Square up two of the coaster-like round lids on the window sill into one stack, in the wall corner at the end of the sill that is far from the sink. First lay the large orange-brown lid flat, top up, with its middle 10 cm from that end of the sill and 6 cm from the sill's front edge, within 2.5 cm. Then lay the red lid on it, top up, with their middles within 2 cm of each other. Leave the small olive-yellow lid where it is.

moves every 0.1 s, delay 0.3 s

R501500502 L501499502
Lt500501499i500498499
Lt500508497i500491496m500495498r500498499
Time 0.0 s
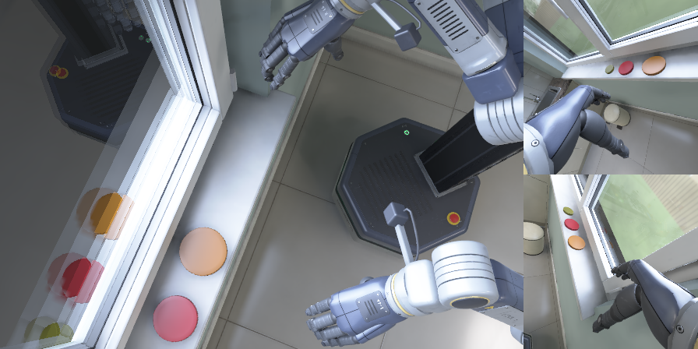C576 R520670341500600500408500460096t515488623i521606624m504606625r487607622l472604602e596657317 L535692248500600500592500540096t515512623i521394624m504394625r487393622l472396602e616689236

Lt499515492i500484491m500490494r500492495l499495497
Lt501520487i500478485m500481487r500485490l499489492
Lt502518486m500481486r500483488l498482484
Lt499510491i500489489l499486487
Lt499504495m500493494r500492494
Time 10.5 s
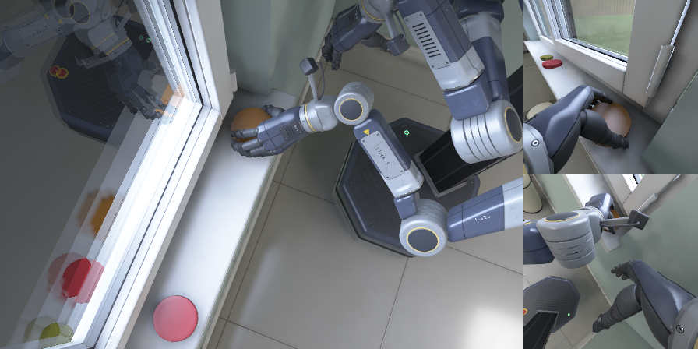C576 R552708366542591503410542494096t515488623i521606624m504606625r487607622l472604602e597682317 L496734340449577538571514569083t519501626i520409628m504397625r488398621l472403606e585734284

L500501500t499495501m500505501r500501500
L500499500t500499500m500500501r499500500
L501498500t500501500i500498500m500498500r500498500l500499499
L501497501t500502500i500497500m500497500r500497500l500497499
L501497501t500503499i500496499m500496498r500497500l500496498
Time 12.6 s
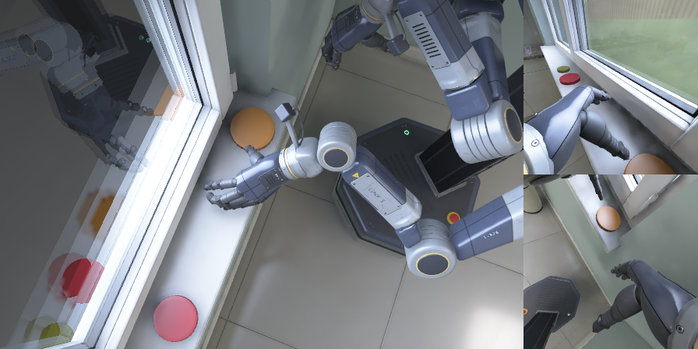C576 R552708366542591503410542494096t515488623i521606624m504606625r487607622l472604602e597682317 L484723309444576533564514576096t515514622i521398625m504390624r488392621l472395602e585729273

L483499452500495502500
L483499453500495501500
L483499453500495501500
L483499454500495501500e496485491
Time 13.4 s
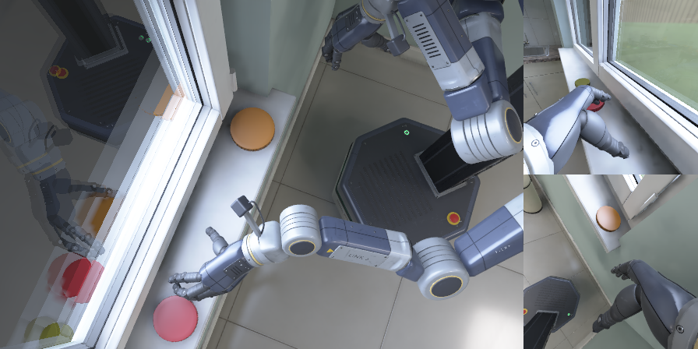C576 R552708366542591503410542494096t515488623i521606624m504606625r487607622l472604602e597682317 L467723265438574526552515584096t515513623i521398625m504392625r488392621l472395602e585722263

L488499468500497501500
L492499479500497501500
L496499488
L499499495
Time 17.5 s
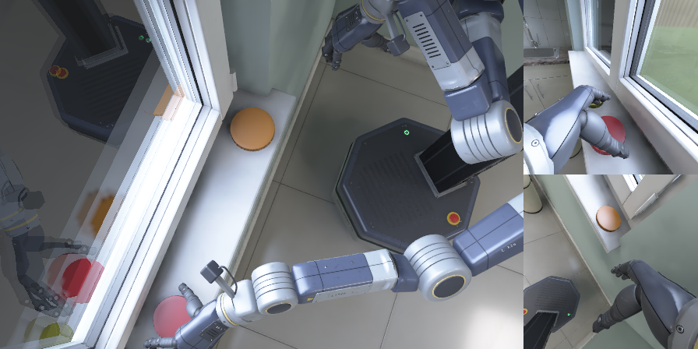C576 R552708366542591503410542494096t515488623i521606624m504606625r487607622l472604602e597682317 L457724241434572521545515588096t515513623i521397625m504392625r488392621l472395602e580709263

L502512501r500503501
Lt500496501i500498499m500501500r500504500l500501501
L502503501500500500500t499491502i500501500m500501500
Lt498485502i500505501m500503500
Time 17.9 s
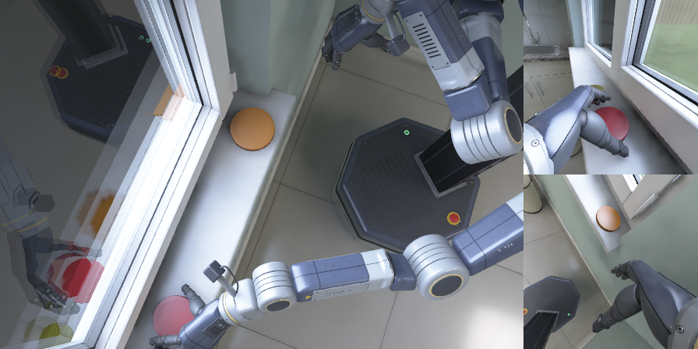C576 R552708366542591503410542494096t515488623i521606624m504606625r487607622l472604602e597682317 L458732241434573520544516589096t515510624i521399626m504395625r488394621l472398603e581713263

Lt498485502r499504500l500503502
Lt497483502i500507502m500504501
Lt497487500i500506501m500504500r500505500l500503502
L501502500
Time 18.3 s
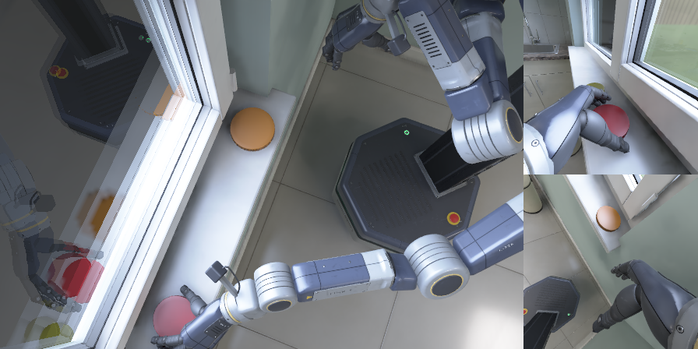C576 R552708366542591503410542494096t515488623i521606624m504606625r487607622l472604602e597682317 L458733241434572521544515588090t518504625i521400626m504397625r488398621l472399604e581713263

L501500500m500506500
L501495501i500501500m500507501r499504501l500501500
L501490501t497492500i500501500m500508501
L501484501t499491500r500504501
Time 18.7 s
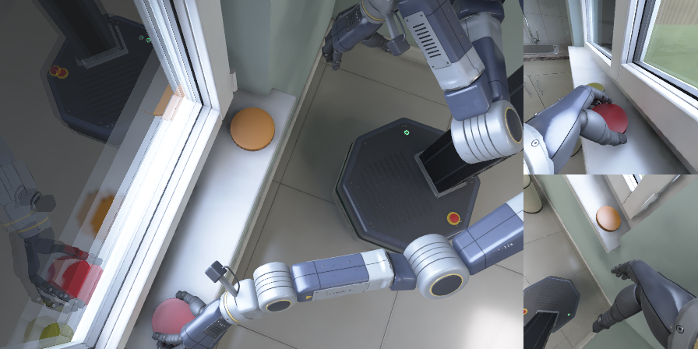C576 R552708366542591503410542494096t515488623i521606624m504606625r487607622l472604602e597682317 L458733241434572520544516588075t519493626i521408628m504398625r488401621l472403606e581713263

L502483501i500501500m501506500
L502486501r501503500
L501490501l499497499
Lm500506500
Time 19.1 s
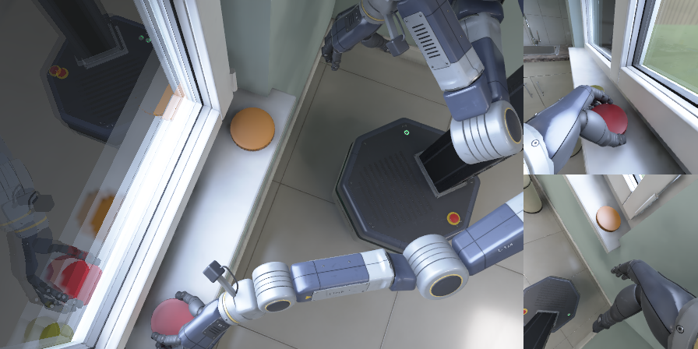C576 R552708366542591503410542494096t515488623i521606624m504606625r487607622l472604602e597682317 L457730241434572520544515589074t517493626i521410627m503400626r487402621l473407608e581712263

Lt499490500
L502500501
hold
hold
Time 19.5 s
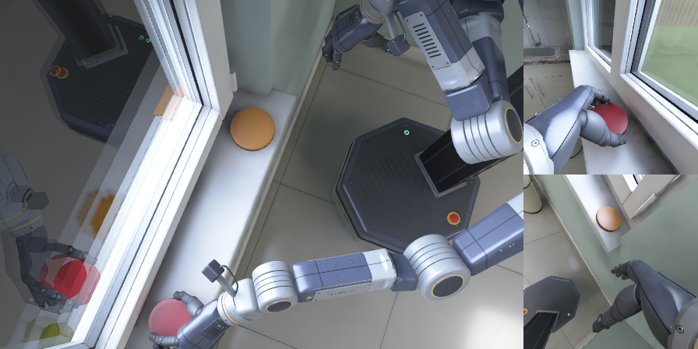C576 R552708366542591503410542494096t515488623i521606624m504606625r487607622l472604602e597682317 L458726241434572520544516588074t518494626i521410627m504399625r488402621l472405607e580710263

L504498509
L508496518500502500500t500490500
L513494530500503500500i500501500e508515495
L517494540500504500500
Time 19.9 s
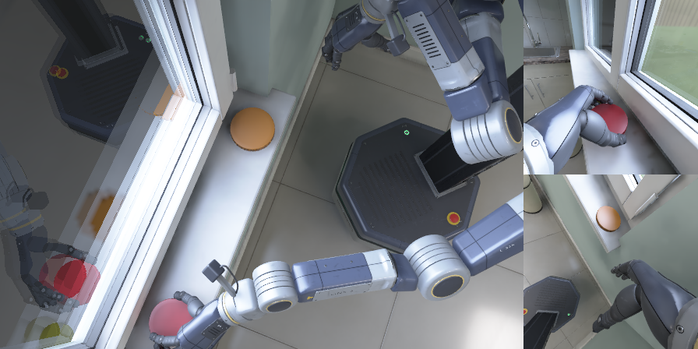C576 R552708366542591503410542494096t515488623i521606624m504606625r487607622l472604602e597682317 L458726241434572520544516588074t518493626i521410627m504399625r488402621l472404607e580710263

L519494547500505500500m500507501
L519494549500505500500
L519495551500505500500
L519497551500506500500t498490499m501507500
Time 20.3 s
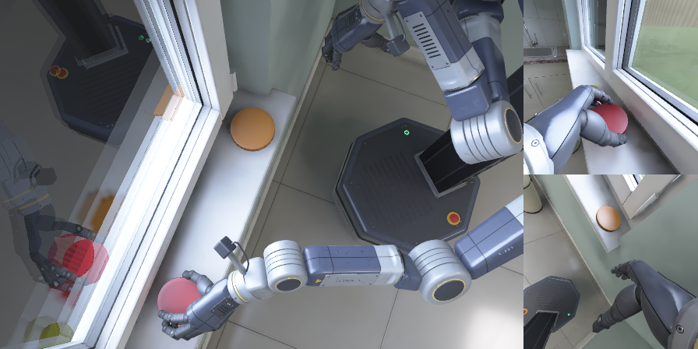C576 R552708366542591503410542494096t515488623i521606624m504606625r487607622l472604602e597682317 L463724253435572523547516587073t518493626i521411627m504399625r488402621l472404607e584718261

L520499550500506500500e503511507
L520499550500505500500r500504501e502509507
L520499550500505500500t499489499i500501499m501508500l500502501
L519500550500506499500t499488499i500502499m500509500r500503501
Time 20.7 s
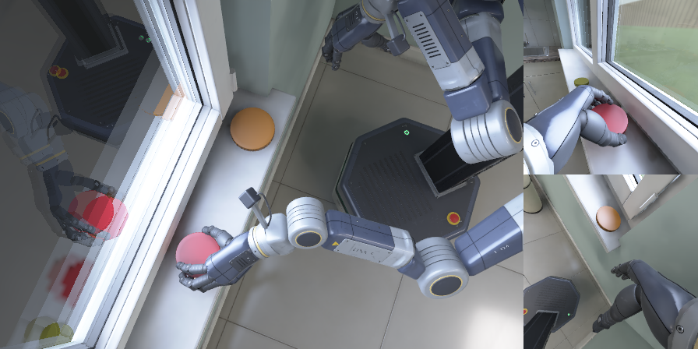C576 R552708366542591503410542494096t515488623i521606624m504606625r487607622l472604602e597682317 L471723275436572527554516583073t518493626i521411627m503399626r488402621l472404607e587725264

L519499550500506499500i500502499
L519500550500505500500t499486499i500503499m500511500r500502500l500503501
L519500550500505500500t499485499i500503500m501512500e497503514
L520500549500505500500i500503500l500503501e496501514
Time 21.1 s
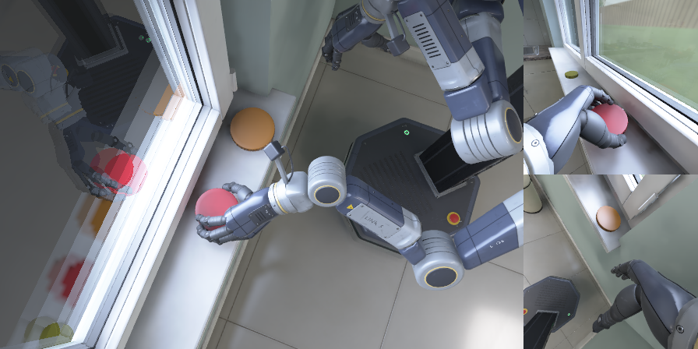C576 R552708366542591503410542494096t515488623i521606624m504606625r487607622l472604602e597682317 L480722297439572532560516578072t518493625i521412627m504400625r487402622l472406607e587730268

L520499548500505500500t498485499m501513500e495501516
L519500548500505500500t498487500i500500499m501512500e495500517
L517500543500505500500t498488500i500499500m501511500
L514503536500504500500t498490500i500498500m501510500
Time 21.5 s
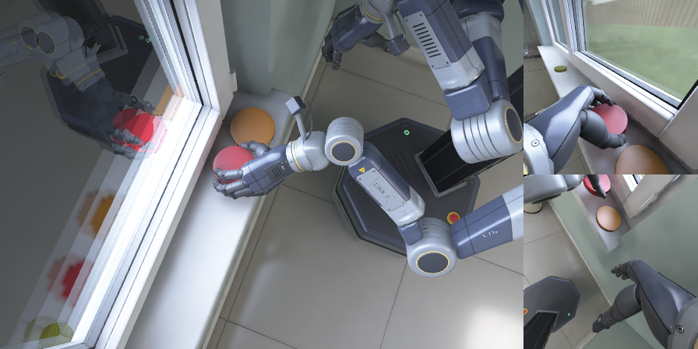C576 R552708366542591503410542494096t515488623i521606624m504606625r487607622l472604602e597682317 L488723319441572537566516574070t518493625i521416626m503400625r487402621l472409608e586732275

L510509524500503500500t498492500i500497500m500509500r501502500
L506514512t498490500m500510500
L503514504t499484499i500502500m500511500r501503500
L501510501t499483499
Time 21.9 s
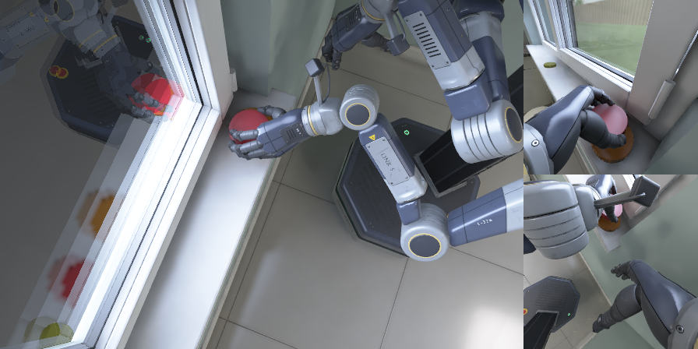C576 R552708366542591503410542494096t515488623i521606624m504606625r487607622l472604602e597682317 L496723338444572540570516569071t518494625i521415626m504400625r487402621l472410609e584732282

L501505500i500503500m501511500
Lt499484499
Lt499487499i500499500m501510500
Lt498491500i500497500m501509500
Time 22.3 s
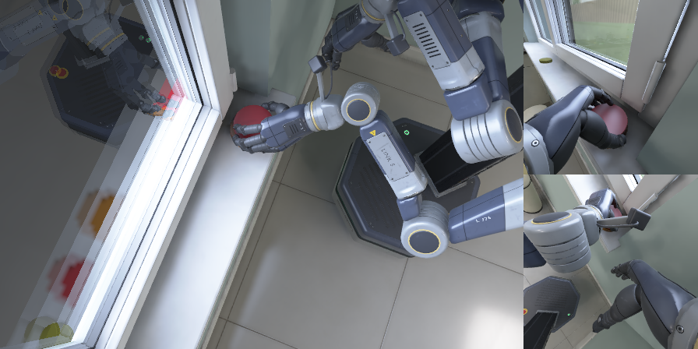C576 R552708366542591503410542494096t515488623i521606624m504606625r487607622l472604602e597682317 L497729341444572541571516568071t518493625i521415626m503400625r487402621l472410609e586735283

Lt498494500i500496500
Lt498495500i500496500m500508500r500502501
Lt499492500i500498500m500509501
L500500500t500485500i500502500
Lt500481499i500505500m500510500
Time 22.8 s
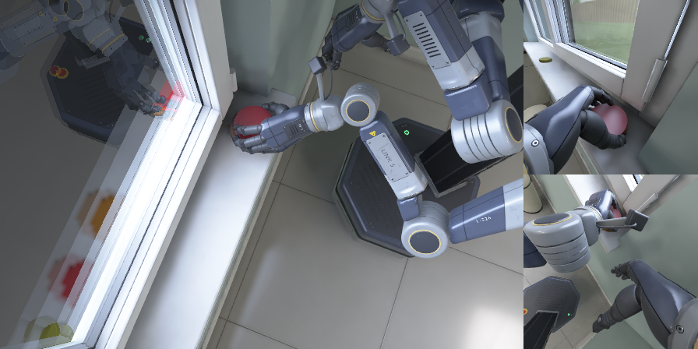C576 R552708366542591503410542494096t515488623i521606624m504606625r487607622l472604602e597682317 L497729341444572541571516568072t518494625i521414626m504401625r488402621l472410609e586735283

hold
Lm501512500l499500500
Lt499486499i499500500m501511500r501502500
L501499500t499493500i500499500m501506500r500501500
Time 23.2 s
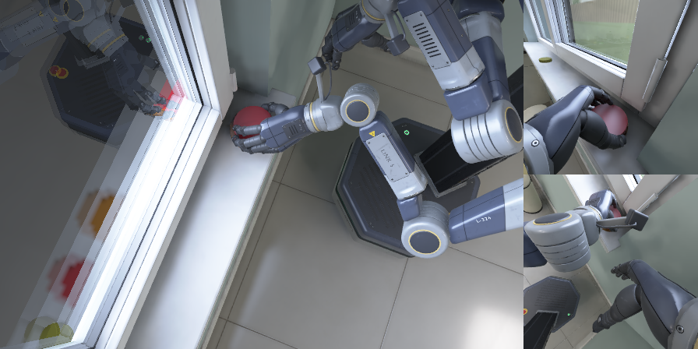C576 R552708366542591503410542494096t515488623i521606624m504606625r487607622l472604602e597682317 L497730341444572541571516568071t518494625i521414626m503401625r487402622l472410609e586735283

L501498500t500501500m499500500r500501500l501500500
L501497500t500502500i500498500m500499500r500499500l501501500
Lt500503500i500497500m500497500r500497500l500497499
L501498500t500503500i500495500m500496500r500496500l499495498
L501497500t499510500i500487500m500493499r500493500l499490496
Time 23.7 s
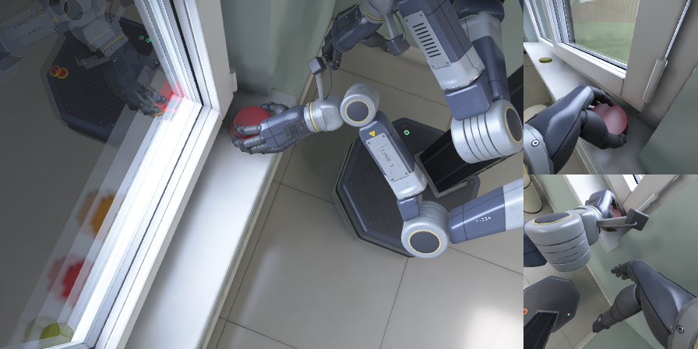C576 R552708366542591503410542494096t515488623i521606624m504606625r487607622l472604602e597682317 L497729341444572541571516568071t518494625i521416626m503399625r487401621l472410609e586735283

L501497500t498516498i500484499m500488495r500488496l500488494
L501497501m501492497r500491498
L501493501t498508498i500492498m501498499r501497499
L501486500m501504503r501504502
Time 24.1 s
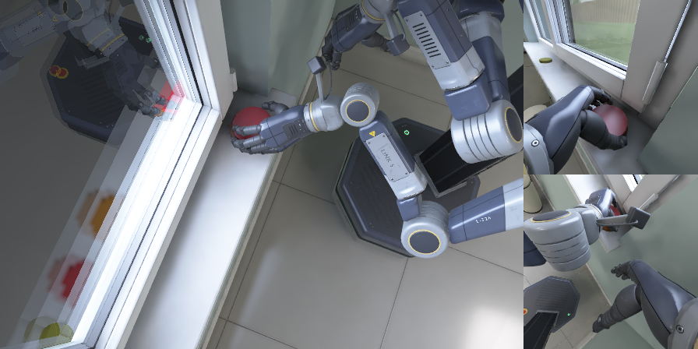C576 R552708366542591503410542494096t515488623i521606624m504606625r487607622l472604602e597682317 L497728341444572541571516568082t518499625i521409626m503395625r487397621l472405607e586735283

L504479496m500507504e493490496
L508474488r500503502
L514474476t499500500
L519478464m500501500
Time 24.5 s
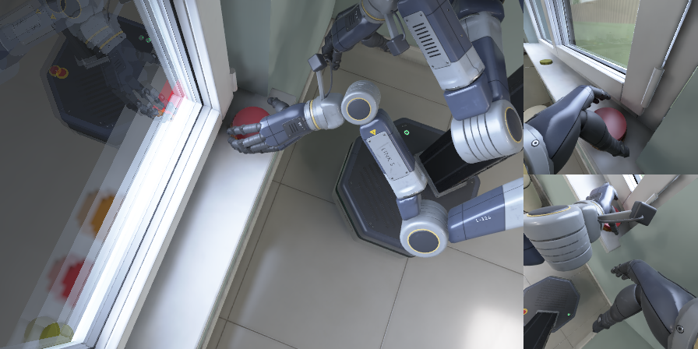C576 R552708366542591503410542494096t515488623i521606624m504606625r487607622l472604602e597682317 L497725341444572541571516568096t516512623i521395624m504389623r488390620l473397603e585733284

L521483461e511504475
L520485465e510503477
L515489473e508502483
L510493483
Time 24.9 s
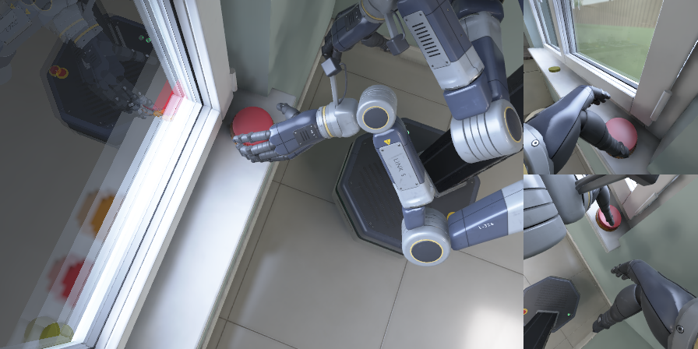C576 R552708367542591503410542494096t515488623i521606624m504606625r487607622l472604602e597682317 L502715331444572541571516568096t515512623i521394624m504394625r488393622l473397603e585732277

L506495491
hold
hold
hold
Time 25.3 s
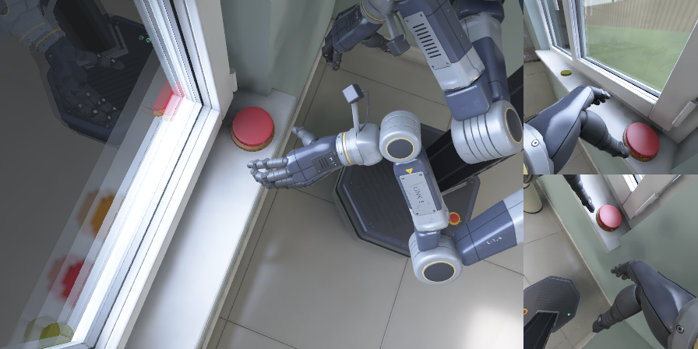C576 R552708366542591503410542494096t515488623i521606624m504606625r487607622l472604602e597682317 L509710318444572542571516568096t515512623i521394624m504394625r488393622l473397603e589733270

hold
hold
hold
hold
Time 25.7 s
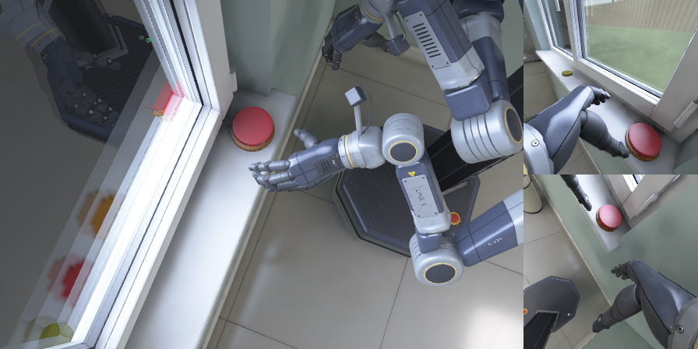C576 R552708366542591503410542494096t515488623i521606624m504606625r487607622l472604602e597682317 L509709317444572541571516568096t515512623i521394624m504394625r488393622l473397603e589733269

hold
hold
hold
hold
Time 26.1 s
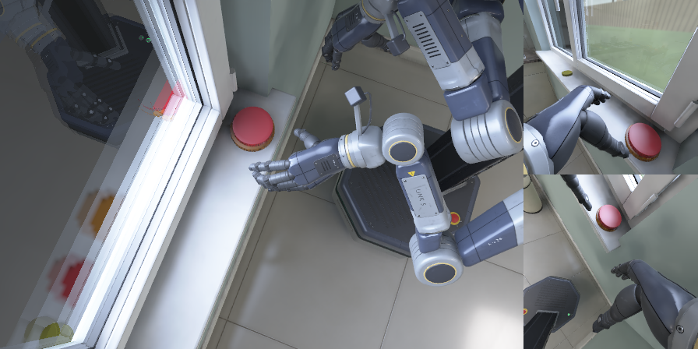C576 R552708366542591503410542494096t515488623i521606624m504606625r487607622l472604602e597682317 L509709317444572541571516568096t515512623i521394624m504394625r488393622l473397603e589733269

done
